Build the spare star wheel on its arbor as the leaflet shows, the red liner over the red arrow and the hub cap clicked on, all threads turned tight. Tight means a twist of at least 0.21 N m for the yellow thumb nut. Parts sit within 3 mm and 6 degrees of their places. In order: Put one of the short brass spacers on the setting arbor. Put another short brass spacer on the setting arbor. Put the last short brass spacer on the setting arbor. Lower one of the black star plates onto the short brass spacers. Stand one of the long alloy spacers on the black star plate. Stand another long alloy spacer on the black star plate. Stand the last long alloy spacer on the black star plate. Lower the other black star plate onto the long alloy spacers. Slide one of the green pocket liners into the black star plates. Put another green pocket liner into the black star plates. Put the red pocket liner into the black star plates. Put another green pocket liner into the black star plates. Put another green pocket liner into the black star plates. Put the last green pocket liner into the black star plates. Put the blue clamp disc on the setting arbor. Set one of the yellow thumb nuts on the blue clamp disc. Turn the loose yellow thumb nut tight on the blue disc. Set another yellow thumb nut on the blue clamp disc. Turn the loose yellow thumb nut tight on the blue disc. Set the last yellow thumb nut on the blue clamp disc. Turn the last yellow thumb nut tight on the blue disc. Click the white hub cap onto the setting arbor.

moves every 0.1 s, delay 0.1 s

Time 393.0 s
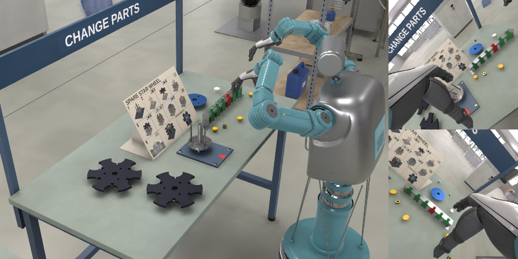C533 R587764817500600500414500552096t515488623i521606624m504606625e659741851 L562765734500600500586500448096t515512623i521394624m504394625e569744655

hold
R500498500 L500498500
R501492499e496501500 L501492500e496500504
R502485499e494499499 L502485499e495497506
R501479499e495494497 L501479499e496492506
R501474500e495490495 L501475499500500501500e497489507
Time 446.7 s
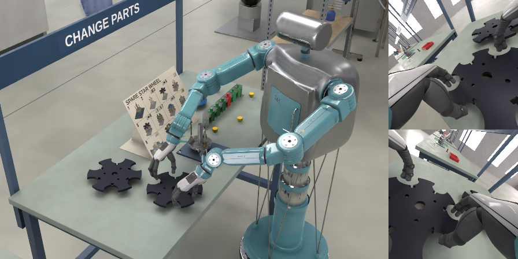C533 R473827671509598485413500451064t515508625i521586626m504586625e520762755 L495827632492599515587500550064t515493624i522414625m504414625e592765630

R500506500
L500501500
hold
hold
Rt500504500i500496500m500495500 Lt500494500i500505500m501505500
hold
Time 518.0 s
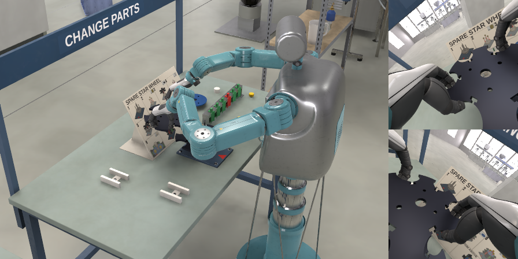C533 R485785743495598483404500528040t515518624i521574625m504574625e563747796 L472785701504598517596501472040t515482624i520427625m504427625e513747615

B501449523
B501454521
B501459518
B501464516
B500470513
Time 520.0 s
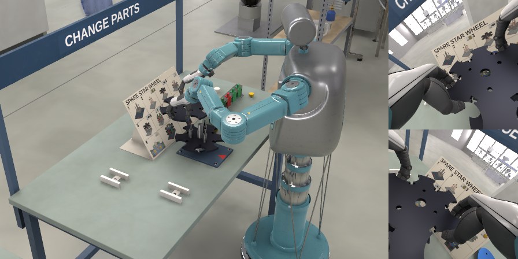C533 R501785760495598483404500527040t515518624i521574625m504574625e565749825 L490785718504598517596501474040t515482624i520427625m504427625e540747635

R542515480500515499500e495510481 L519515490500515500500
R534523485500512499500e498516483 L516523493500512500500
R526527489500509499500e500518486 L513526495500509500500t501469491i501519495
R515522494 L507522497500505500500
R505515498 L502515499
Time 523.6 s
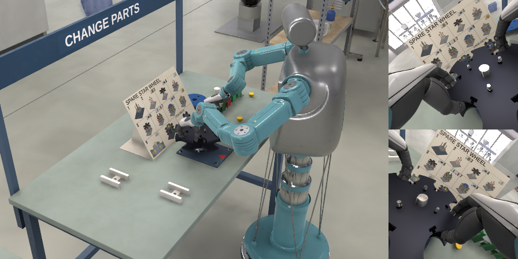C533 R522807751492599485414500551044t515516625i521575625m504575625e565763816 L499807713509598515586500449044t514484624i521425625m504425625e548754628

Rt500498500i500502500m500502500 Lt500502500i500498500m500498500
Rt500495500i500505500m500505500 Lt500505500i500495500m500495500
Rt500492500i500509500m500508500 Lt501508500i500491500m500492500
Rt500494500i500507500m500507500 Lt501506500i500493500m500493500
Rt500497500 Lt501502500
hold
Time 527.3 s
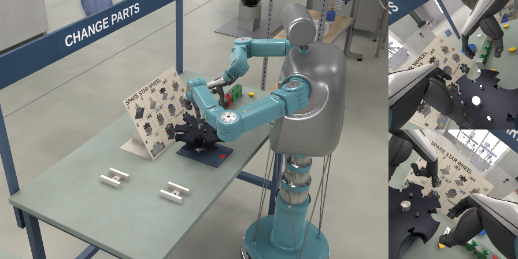C533 R526790762493599487412500548061t515509625i521585625m504584625e565750826 L503789736510599504538500408072t515512623i515395624m506456575e536748643

R516477543503496499500e522471542 L514495550499525503500t500485501i500511501
R516477543502496499500e527477540 L516499551500521502500t500489500i500512500
R516477543502497498500 L518505550500518502500t500491499i500510499
R516477543503497498500 L519511548500518503500t500488500i500511500
R515477543503496499500 L520519545501519503500t500487500i500512500
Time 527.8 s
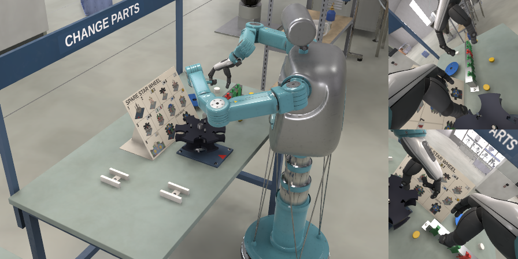C533 R535777785496599491409500541061t515509625i521585625m504584625e579739848 L511788762506600499497500400041t515491624i516414625m506456575e527749669

R515477543503496499500 L520525542501520502500t500489500i500512500
R516477543502496499500 L521530540501521502500t500491500i500512500
R516477543502496498500e546487524 L521532539501522503500t500495500
R515477543503496499500 L519528535501520503500t500495499i500507499m500500499
R516477542503496499500 L515521527501515502500t500500499i499502500m500500499
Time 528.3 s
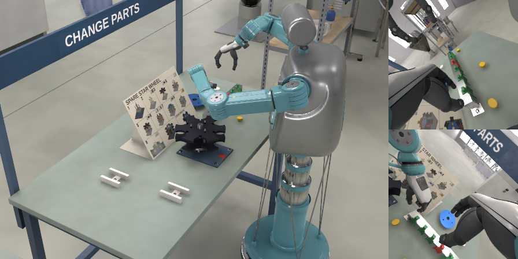C533 R544765809498600495406500534061t515509625i521585625m504584625e601733864 L522802784502600499460500409018t515476625i516430625m506456574e529756693

R516477542503497499500 L510514516501509501500t500499500i500501500
R515477543503497499500 L504506507t501489498i501511498m500500499
R514480538502497499500 Lt500500501i500502500m500500501
R511485528501497499500 L499500500500500500500t500497500i500503500m500500501
R506491517 Lt499503501i499496501
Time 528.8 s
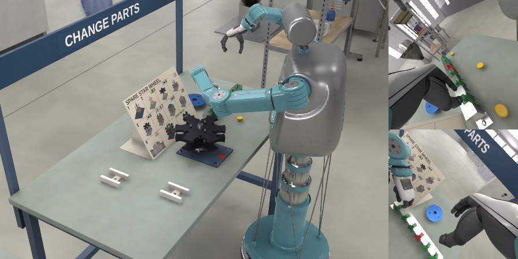C533 R552754830500600499404500528061t515509625i521585625m504584625e625731870 L526807790500600500449500414010t516471624i516436625m506456574e533759704

R502496507501499500500
R500499502501500500500
Lt500501500
Li500499500
L500502499
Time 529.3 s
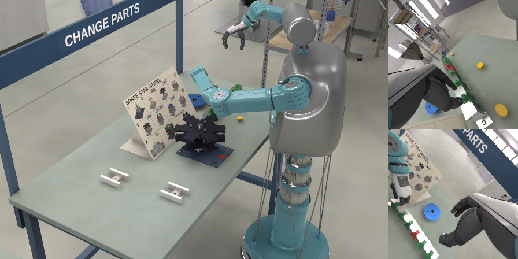C533 R553752833500600500404500527061t515509625i521585625m504584625e629731871 L526807790500600500449500414013t515473624i515434625m506456574e533759704

L500505499
L500511499
L501517499
L501519499
L500515499
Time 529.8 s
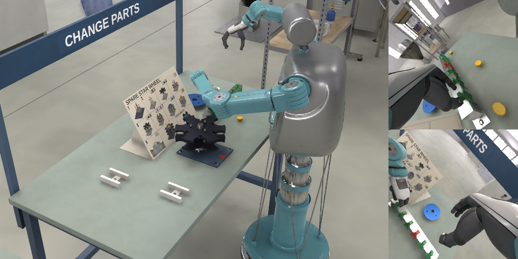C533 R553752833500600500404500527061t515509625i521585625m504584625e629731871 L526813790501600500449500414013t515473624i515433625m506456574e534761704

L500508500
L500503500
hold
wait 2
Lt500495500i500505500
hold
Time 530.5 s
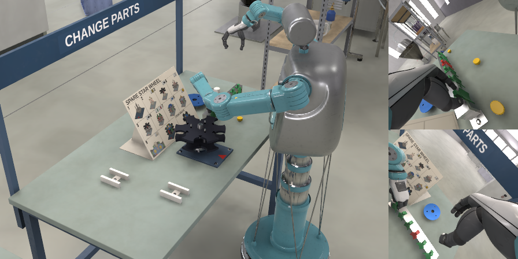C533 R553752833500600500404500527061t515509625i521585625m504584625e629731871 L526816790500600500449500414013t515473624i515433625m506456574e534763704

Lt500495500i500505500
Lt500496500i500505500
Lt500496500i500505500
Lt500496500i501505500
Lt500495498i501506498
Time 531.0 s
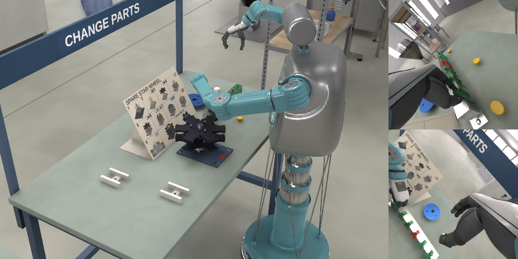C533 R553752833500600500404500527061t515509625i521585625m504584625e629731871 L526816790500600500449500414004t515467625i515440626m506456574e534763704

Lt502484494i503516493m500500497
Lt503474489i505526488
Lt503472488i505527487m500500497
Lt503472488i505527487m500500497
Lm500500497
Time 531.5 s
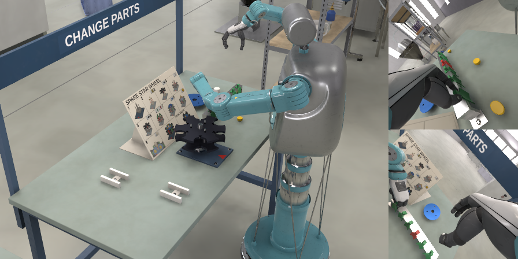C533 R553752833500600500404500527061t515509625i521585625m504584625e629731871 L526816790500600500449500414001t515465624i516442625m506456571e534763704

Lm500500497
Lm500500497
hold
Lm500500497
L500495500e497494499
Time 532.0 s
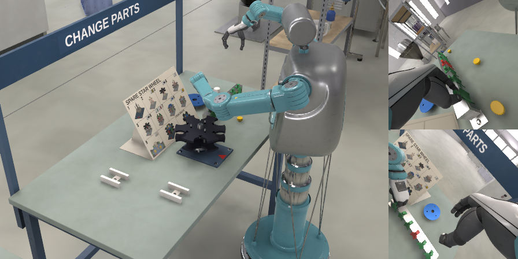C533 R553752833500600500404500527061t515509625i521585625m504584625e629731871 L526816790500600500449500414001t515465624i517442625m506456567e534763704

L500485500m500500497
L500471500
L500458500
L500452497500497500500
L500453492500492500500
